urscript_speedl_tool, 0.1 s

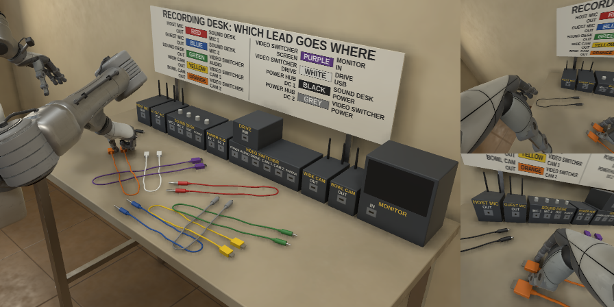R -380 733 1481, -15 91 39, 94 0 34, 16, tips 15 28 134, 17 73 136, 7 47 80, -11 44 72. L -602 515 1524, 42 91 -2, -5 0 -100, 104, tips 9 10 133, 25 -112 135, 6 -113 135, -11 -113 131. Base. Camera 1609, 0 45 89, 100 0 0

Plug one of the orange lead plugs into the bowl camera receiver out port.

speedl(in_tool([0.000, 0.000, 0.000, 0.00, 0.00, 0.00]), a=5) # right
rq_move(214) # right
set_thumb([0.000, 0.000, 0.000]) # right
set_index([0.000, 0.000, 0.000]) # right
set_middle([0.000, 0.000, 0.000]) # right
set_ring([0.000, 0.000, 0.000]) # right
speedl(in_tool([0.000, 0.000, 0.000, 0.00, 0.00, 0.00]), a=5) # left
rq_move(0) # left
set_thumb([0.000, 0.000, 0.000]) # left
set_index([0.000, 0.000, 0.000]) # left
set_middle([0.000, 0.000, 0.000]) # left
set_ring([0.000, 0.000, 0.000]) # left
set_base([0.000, 0.000, 0.00])
